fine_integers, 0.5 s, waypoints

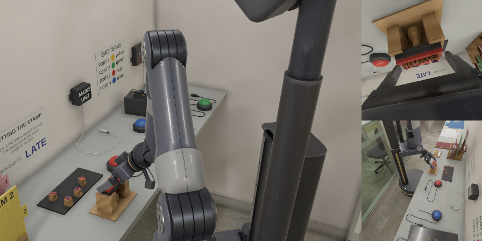R 214 -403 105, 60 -39 -70, 55 84 1, 110. Base. Camera 215 592 853, -20 -86 -48, -98 21 3
21385,-40269,10479,6789,22633,-2775,11000,0,0,0

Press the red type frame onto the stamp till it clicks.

18001,-38022,17774,6778,22625,-2799,11000,-10,-6,0
